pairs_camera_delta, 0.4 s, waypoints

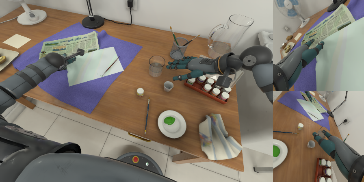R 215 -39 514, -2 52 85, -70 -62 36, 48, tips 69 88 87, 35 146 93, 6 156 99, -23 145 97, -49 124 82. L -362 -110 678, -4 45 89, 57 74 -35, 49, tips 68 -88 87, 34 -146 93, 6 -157 97, -23 -148 93, -49 -124 82. Camera 1280, 0 -53 -85

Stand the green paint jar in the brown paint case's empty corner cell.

R: position x=-83 y=+39 z=-3 rotation rx=-0.9 ry=-1.6 rz=-6.7 grip=-1 thumb thumb_x=+0 thumb_y=-1 thumb_z=+0 index index_x=+0 index_y=-1 index_z=+1 middle middle_x=+0 middle_y=+1 middle_z=-1 ring ring_x=+0 ring_y=+2 ring_z=-3 little little_x=+0 little_y=+0 little_z=+0 | L: position x=-95 y=+8 z=-14 rotation rx=-5.3 ry=+0.0 rz=-4.1 thumb thumb_x=+0 thumb_y=+0 thumb_z=+0 index index_x=+0 index_y=+0 index_z=+0 middle middle_x=+0 middle_y=+0 middle_z=+0 ring ring_x=+0 ring_y=+0 ring_z=+0 little little_x=+0 little_y=+0 little_z=+0
